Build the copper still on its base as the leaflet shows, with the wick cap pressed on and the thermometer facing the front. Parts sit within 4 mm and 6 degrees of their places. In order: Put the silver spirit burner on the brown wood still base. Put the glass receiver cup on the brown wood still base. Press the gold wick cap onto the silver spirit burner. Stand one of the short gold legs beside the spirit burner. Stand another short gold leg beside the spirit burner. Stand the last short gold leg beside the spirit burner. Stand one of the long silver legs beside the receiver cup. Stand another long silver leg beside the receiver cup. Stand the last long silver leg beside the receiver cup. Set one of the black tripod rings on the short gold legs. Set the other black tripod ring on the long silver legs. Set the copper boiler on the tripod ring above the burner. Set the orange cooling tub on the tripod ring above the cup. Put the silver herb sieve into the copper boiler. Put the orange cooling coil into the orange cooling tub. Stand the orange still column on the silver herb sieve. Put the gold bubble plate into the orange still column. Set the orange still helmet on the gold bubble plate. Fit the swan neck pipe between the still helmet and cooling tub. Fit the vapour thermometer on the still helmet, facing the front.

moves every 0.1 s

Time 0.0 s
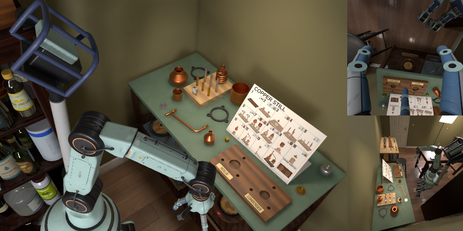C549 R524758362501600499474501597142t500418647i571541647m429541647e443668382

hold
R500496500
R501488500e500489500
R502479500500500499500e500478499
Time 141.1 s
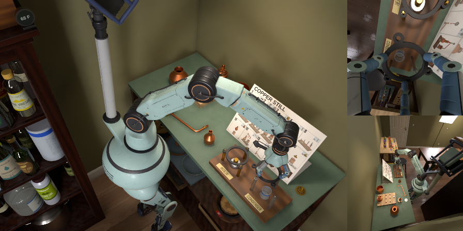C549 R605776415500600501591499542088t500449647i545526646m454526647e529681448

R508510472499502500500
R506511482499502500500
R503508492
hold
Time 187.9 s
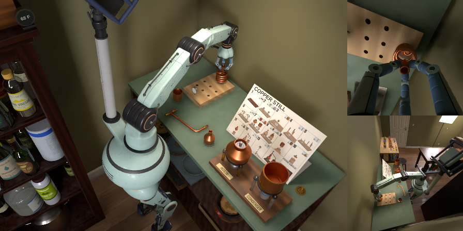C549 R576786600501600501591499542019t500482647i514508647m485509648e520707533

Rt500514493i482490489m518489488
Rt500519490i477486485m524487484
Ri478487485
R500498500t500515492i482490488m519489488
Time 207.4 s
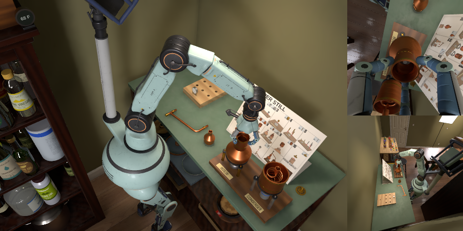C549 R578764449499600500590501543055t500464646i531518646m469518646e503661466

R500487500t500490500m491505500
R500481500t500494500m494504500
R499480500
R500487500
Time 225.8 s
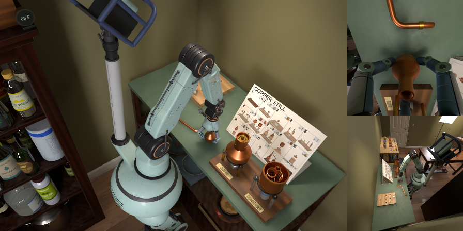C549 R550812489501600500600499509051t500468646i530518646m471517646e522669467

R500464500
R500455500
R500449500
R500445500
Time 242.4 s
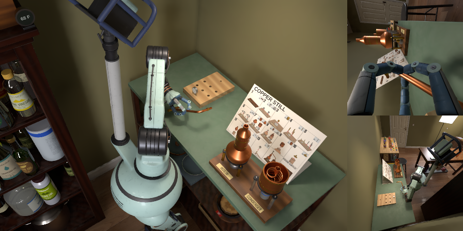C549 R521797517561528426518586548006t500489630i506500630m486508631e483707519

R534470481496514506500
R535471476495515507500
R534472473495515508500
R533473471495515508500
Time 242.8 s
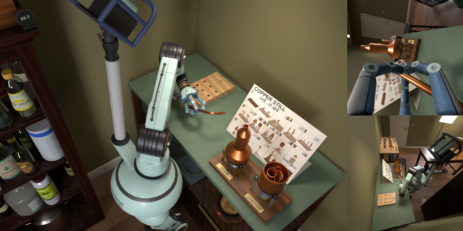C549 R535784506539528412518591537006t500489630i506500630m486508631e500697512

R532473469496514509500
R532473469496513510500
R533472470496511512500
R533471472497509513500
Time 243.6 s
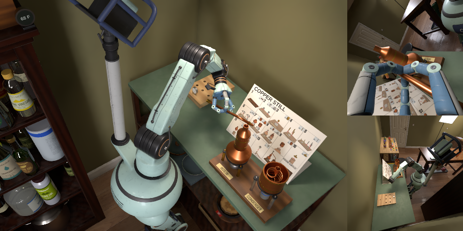C549 R564758483506528404488595527006t500489630i506500630m486508631e522684490

R535466480498497516500
R534467478498497516500i490499493m510492493
R532468474497497516500
R530471470497498516500
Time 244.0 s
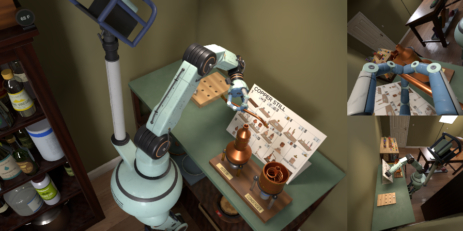C549 R579744473503526404464590524006t500489630i506500630m485508631e526680481

R527474465497499517500
R524476461497499517500
R520480457498500516500
R517484455498502516500
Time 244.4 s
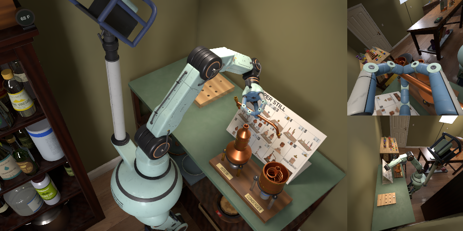C549 R588735457497524403445580521006t500489630i505500630m485508631e530676472

R513488452498503516500
R509491452498504516500
R505493455499504514500
R502496461499503512500
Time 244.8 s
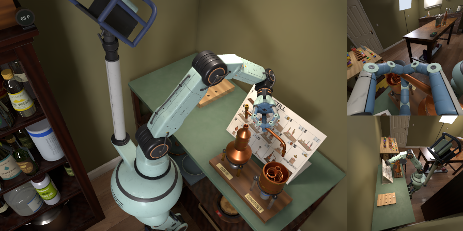C549 R592730437486519403429566524006t500489630i505500630m485507631e534675463

R499498468500503509500
R499499477500502506500
R499499488500501503500
R500500496
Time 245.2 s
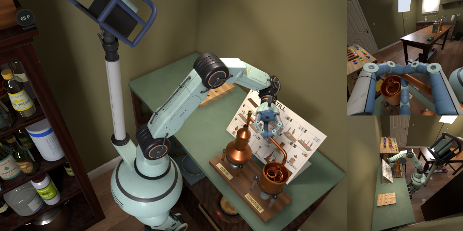C549 R592729426480517403423558526006t500489630i505500630m485507631e535674458

R500500500
hold
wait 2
R499501501500500502500
R499502502501501505500
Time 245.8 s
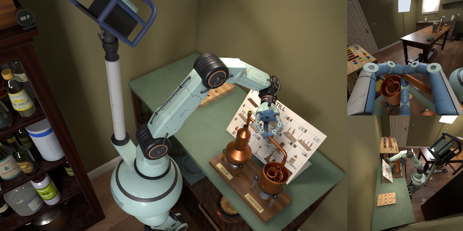C549 R592730426480517403422557526006t500489630i505500630m485507631e535674458

R499503502501501505500
R499504500501500503500
R500505500
R500506500
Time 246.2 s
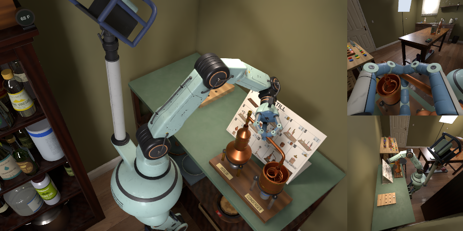C549 R591731426479517404420553527006t500489630i505500630m485507631e536675459

R500506500
R500505500
R500505500
R500506500
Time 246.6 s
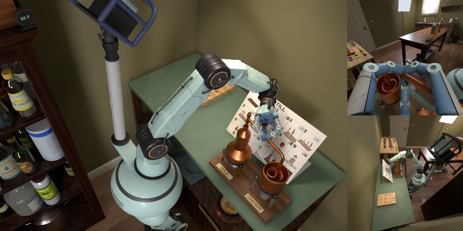C549 R591734426479517404420553527006t500489630i505500630m485507631e537676459

R500506500
R500505500i490498493
R500505500
R500506500
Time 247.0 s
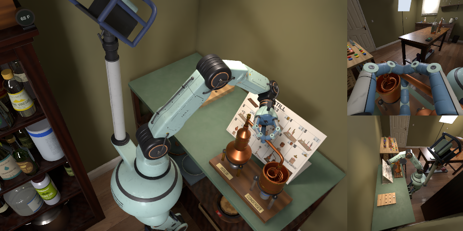C549 R591736426479517404420553527006t500489630i505500630m485507631e538677460

R500506500
R500505500
R500504500
hold
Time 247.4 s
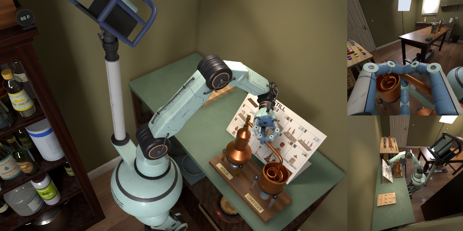C549 R591738426479517404420553527006t500489630i505500630m486507631e539677460

R500499500
hold
hold
R500500500
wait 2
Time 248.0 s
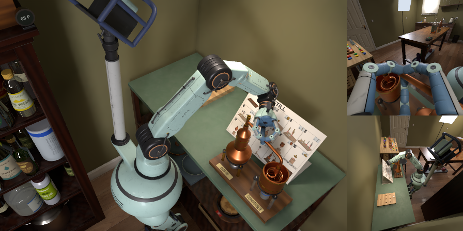C549 R591738426479517404420553527006t500489630i505499630m485507631e538677460

Rt500503499i492499495m508494495
Rt500501500i494501497m506495497
Rt500499501i496502498m504496498
Rt500499501i497502498m503497498
Rt500498501i498503499m502498499
Rm502499499
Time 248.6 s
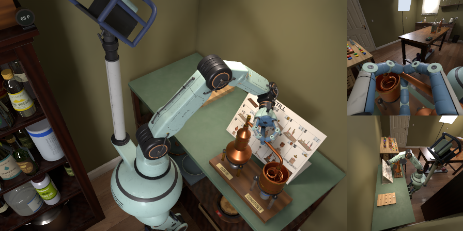C549 R591738426479517404420553527008t500487631i506501631m485507632e538677460

Ri499502499m501500499
Ri499501500
Rm501500500
Ri501500500
Rt500499500m499500500
Rt500497500i504501500m497501500
R500499500t500494500i505502501m495502500
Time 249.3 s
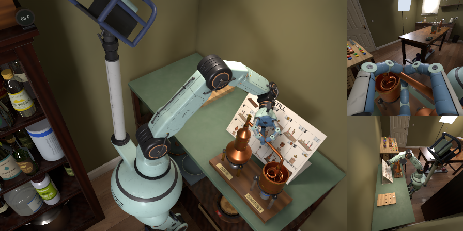C549 R591738426479517404420553527010t500486631i506502631m484508632e538677460

Rt500486502i518511501m488508501
Rm492506500
Ri513509501
Rm499501500
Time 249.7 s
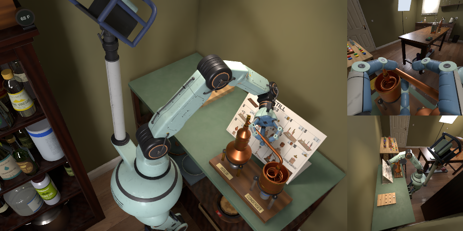C549 R591738426479517404420553527039t500472633i523512632m475514633e538677460

Rt500499499
R501500501
R506500505
R512500509
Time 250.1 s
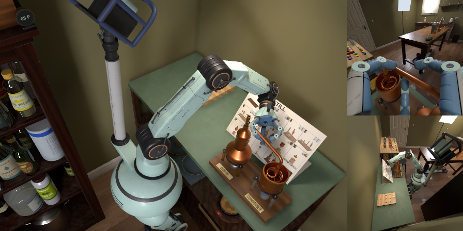C549 R592738427479517404420553527042t500471632i525514633m474514633e539678460

R516501512
R517501517500501498500
R509502529502502492500
R498504540504502487500
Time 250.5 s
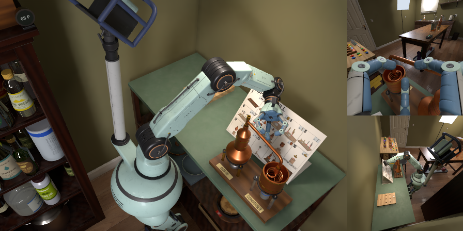C549 R598738436478520404423557529042t500471632i525514633m474514633e543683464

R489508544506504485500
R485511543507506485500
R482514541508507486500
R479517540509508486500
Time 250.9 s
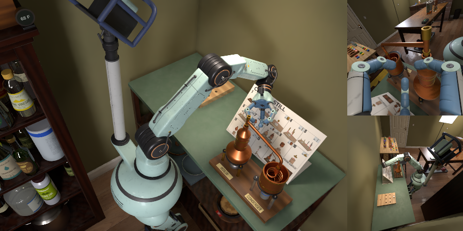C549 R592743455477534409440568541042t500471632i525514633m474514633e540684471

R476518539509510487500
R476518538510510488500
R476519538510511488500
R475520538509512489500
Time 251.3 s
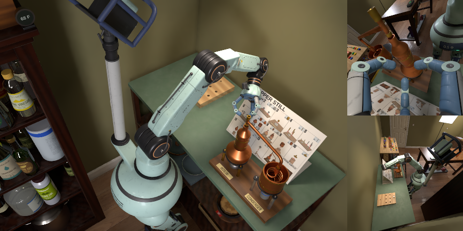C549 R581752472473551418460571558042t500471632i525514633m474514633e535683476

R476521539509512490500
R476521540509513489500
R476520539508514489500
R477520540508514490500
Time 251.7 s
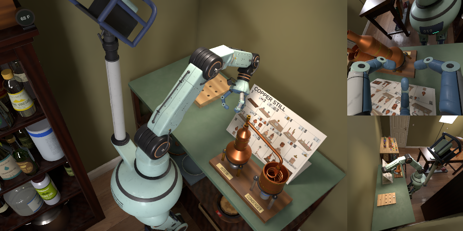C549 R571761490469565431484568571042t500471632i525514633m474514633e532683480

R479520541508514490500
R479520542507514490500
R480519542507514490500
R481519542507514490500
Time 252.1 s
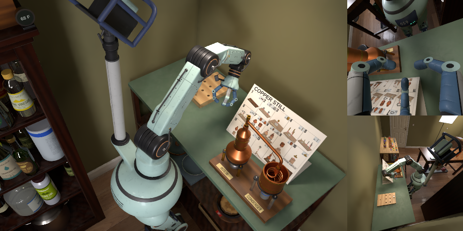C549 R561770508467576444508561579042t500471632i525514633m474514633e529685485

R482520542507515489500
R483520542507515489500
R483519544507514490500
R483519544506514490500
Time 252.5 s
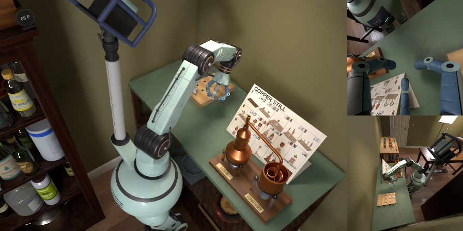C549 R553779527470586458534551579042t500471632i525514633m474514633e525687491

R484520543506514489500
R485520543507514489500
R485518542508513489500
R485518541508513489500
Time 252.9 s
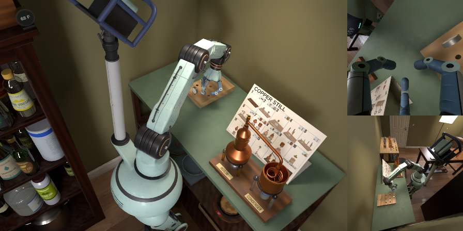C549 R547786544475592470554539575042t500471632i525514633m474514633e521690497

R485517539509513489500
R486516538509512488500
R486515535510512488500
R486513531510511489500
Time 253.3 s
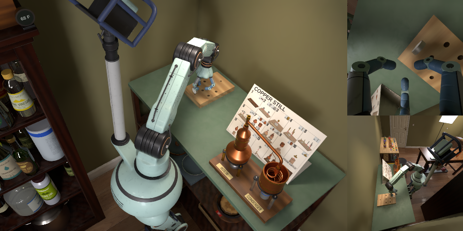C549 R540794563489599487574517565042t500471632i525514633m474514633e515691501

R486510524510510490500
R488508517510508491500
R493504509507505494500
hold
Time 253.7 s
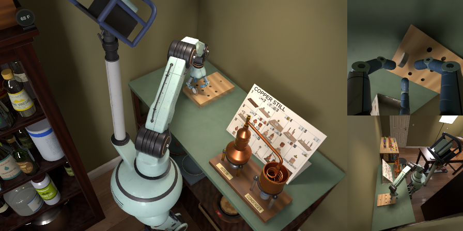C549 R535797572500600500582500557042t500471632i525514633m474514633e510689502

hold
hold
R500513500t500506501i496498500m505498500
R500525500
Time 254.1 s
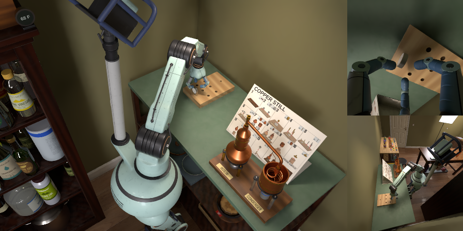C549 R535799572501600501582499557040t500472632i525514633m475514633e510689502

R500526500t500505500i495498500m505498500
R500521500t500503500i496498500m505497500
R500511499t500503500i496497500m504497500
R500504499i496497500m504497500
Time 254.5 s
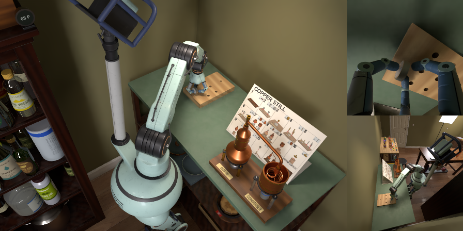C549 R535808572500600501582499557028t500478633i519511633m481511633e511694505

Rt500503500i496497500m505497500
Rt500504500i495498500m505497500
Rt500504500i495498500m505497500
Rt500504500i495498500m505497500
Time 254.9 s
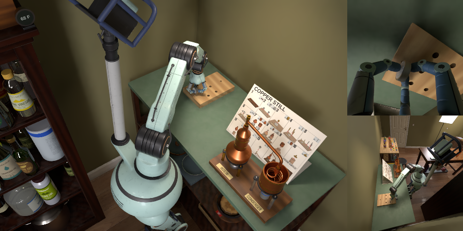C549 R535808572501600501582499557017t500482633i514509633m487508633e511694505

Rt500499500i495497500m501500500
Rt500499499i495497499
Ri495496499m499500499
Rt500502499i500499499m501499499
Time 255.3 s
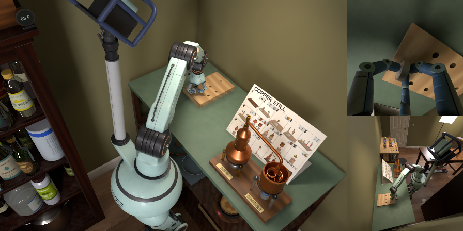C549 R535808572501600501582499557014t500481633i509506633m488508633e511694505

Rt500504498i498498498m504497497
Rt500506497i496497496m507496496
Rt500507496i494495495m507495495
Rm505496497
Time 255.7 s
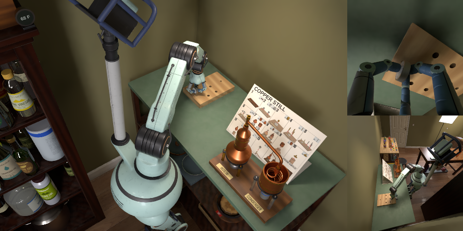C549 R535808572501600501582499557009t500482632i507506632m492506631e511694505

R500498500
R500491500t500506497m502496498
R500483500i497494497m502495498
R500473500
